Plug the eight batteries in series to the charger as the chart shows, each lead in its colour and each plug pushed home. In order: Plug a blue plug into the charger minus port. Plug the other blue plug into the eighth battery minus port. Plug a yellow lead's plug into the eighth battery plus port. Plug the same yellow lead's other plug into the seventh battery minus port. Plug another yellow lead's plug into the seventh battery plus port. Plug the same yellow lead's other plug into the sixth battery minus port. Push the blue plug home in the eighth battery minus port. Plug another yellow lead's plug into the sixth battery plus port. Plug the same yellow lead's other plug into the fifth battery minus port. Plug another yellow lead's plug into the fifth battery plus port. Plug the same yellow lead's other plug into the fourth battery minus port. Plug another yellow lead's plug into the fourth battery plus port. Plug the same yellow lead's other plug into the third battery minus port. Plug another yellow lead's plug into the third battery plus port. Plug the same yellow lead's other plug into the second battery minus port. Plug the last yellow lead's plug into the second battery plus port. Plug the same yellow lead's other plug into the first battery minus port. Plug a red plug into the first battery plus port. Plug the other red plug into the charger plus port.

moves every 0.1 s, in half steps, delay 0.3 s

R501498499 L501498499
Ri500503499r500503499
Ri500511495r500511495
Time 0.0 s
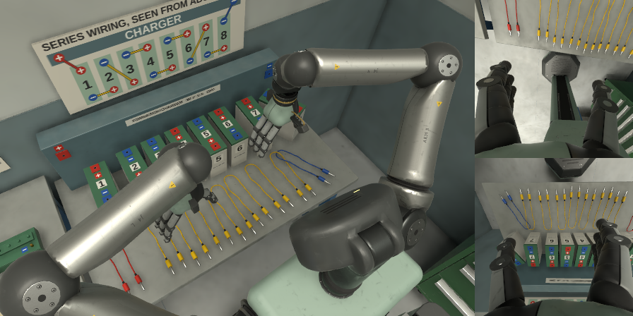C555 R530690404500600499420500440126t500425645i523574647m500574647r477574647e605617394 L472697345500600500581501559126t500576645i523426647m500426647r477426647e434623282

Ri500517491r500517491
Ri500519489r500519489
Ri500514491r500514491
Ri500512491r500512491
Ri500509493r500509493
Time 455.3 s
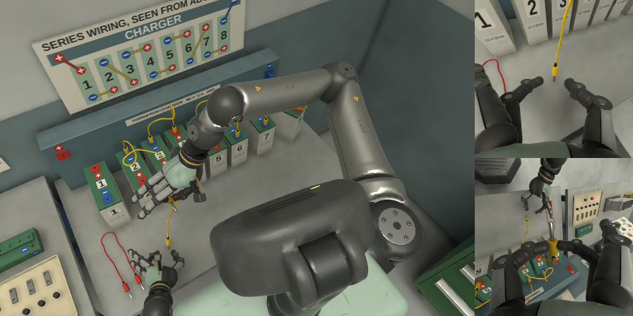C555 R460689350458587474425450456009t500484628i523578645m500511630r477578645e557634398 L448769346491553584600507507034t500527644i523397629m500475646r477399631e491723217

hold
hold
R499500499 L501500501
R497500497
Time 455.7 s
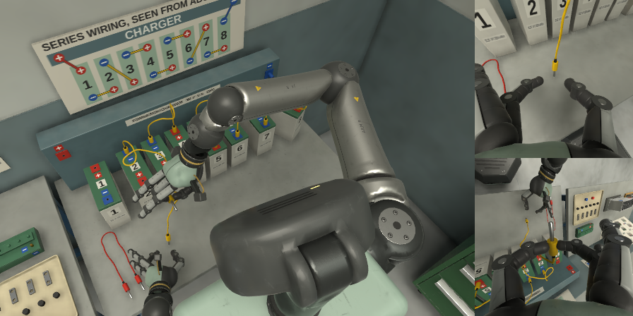C555 R460689351457587474426450456009t500484628i523578645m500511630r477578645e558634398 L448769346491553584600507507034t500527644i523397629m500475646r477399631e491723217

hold
R501498496
hold
L500498500
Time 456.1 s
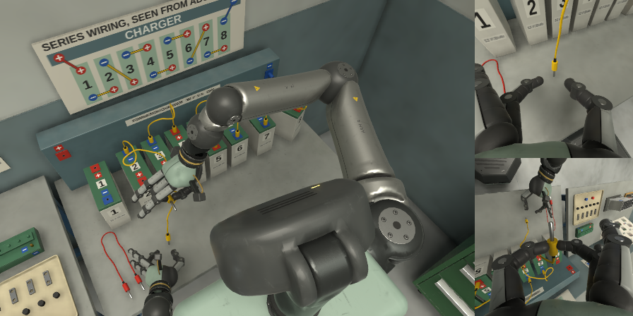C555 R460690351457587474426450456009t500484628i523578645m500511630r477578645e557634398 L448769346491553584600507507034t500527644i523397629m500475646r477399631e491723217

L500498508492500500500
L501498520480498501500
L500498530472494501500
L500498535466494501500
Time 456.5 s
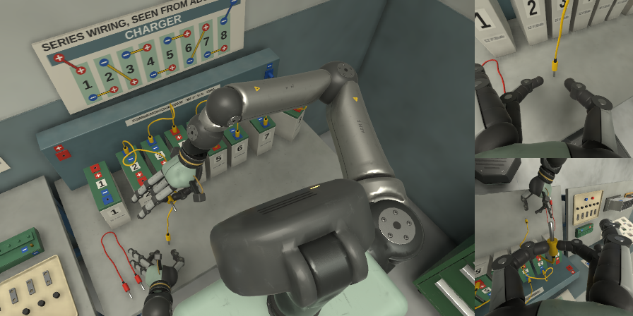C555 R460690350457587474426450456009t500484628i523578645m500511630r477578645e557634398 L448770346491553584600507507034t500527644i523397629m500475646r477399631e491723217

L500496538465494503500e490524573
L502498540463494501500e460528572
L501504534467496500500
L498510531475496501500
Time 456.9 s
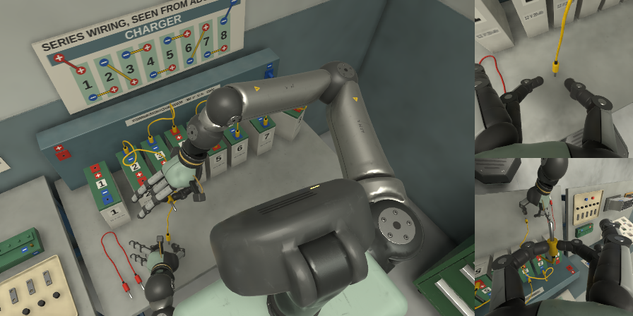C555 R460690350457587474425450456009t500484628i523578645m500511630r477578645e557634398 L447770353488570570599509508034t500527644i523397629m500475646r477399631e492727228

L495520526486496501500
L494524519494498500500
L498516509
hold
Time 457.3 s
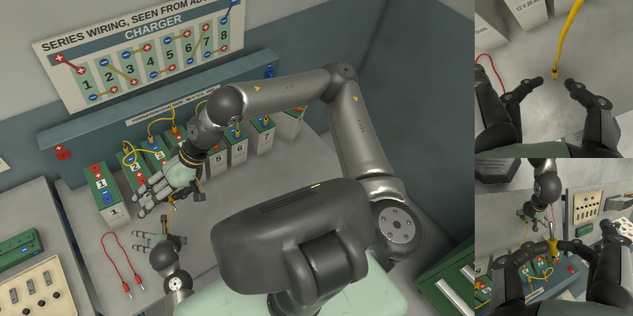C555 R460690350457587474426450456009t500484628i523578645m500511630r477578645e557634398 L448772360486583554599511509034t500527644i523397629m500475646r477399631e481732241

hold
hold
hold
hold
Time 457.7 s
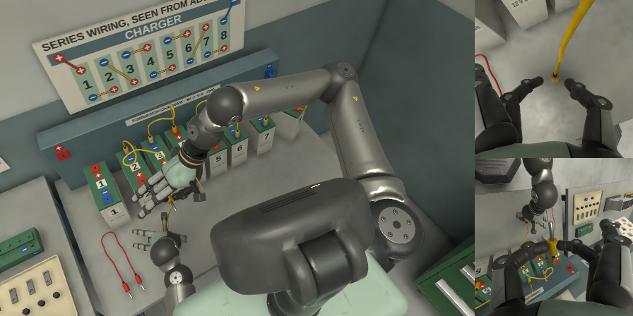C555 R460690350457587474426450456009t500484628i523578645m500511630r477578645e557634398 L447775362486584553599511509034t500527644i523397629m500475646r477399631e480733245

L501504499510500501500
L503510497519502504500
L504512496523502502500
L501512499523502502500
L499516507
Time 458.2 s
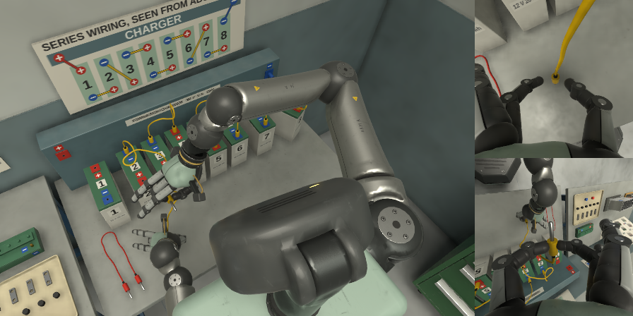C555 R460690351458587474425450456009t500484628i523578645m500511630r477578645e557634398 L447776362485581556599511509034t500527644i523397629m500475646r477399631e482732244

L496518513506500500500
L498512509
hold
L501498499
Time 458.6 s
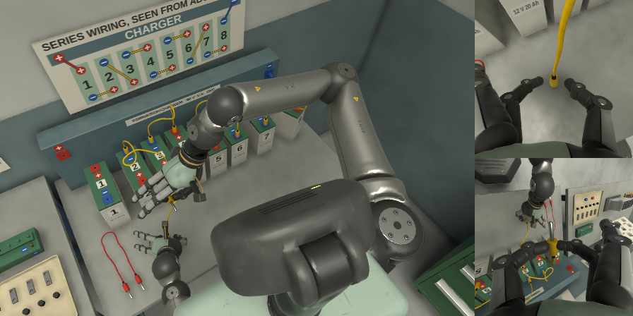C555 R460689350457587474426450456009t500484628i523578645m500511630r477578645e557634398 L447779363485574566599512510034t500527644i523397629m500475646r477399631e488730240

Lm500501500r500498498
Lt500496500m500504500
hold
Lm500504500
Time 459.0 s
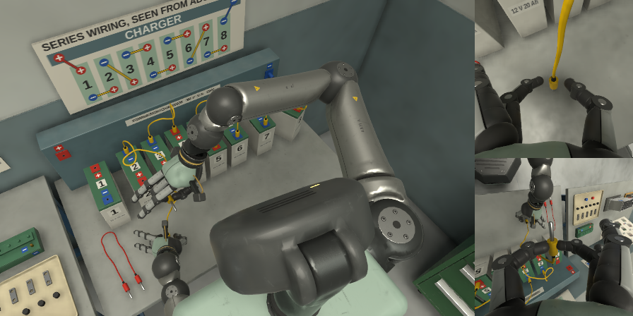C555 R460690350457587474426450456009t500484628i523578645m500511630r477578645e557634398 L447780364485573566599511510034t500527644i523397629m500475646r477399631e488730242

Lt500496500m500504500
Lm500504500
Lt500496500m500504500
Lm500504500
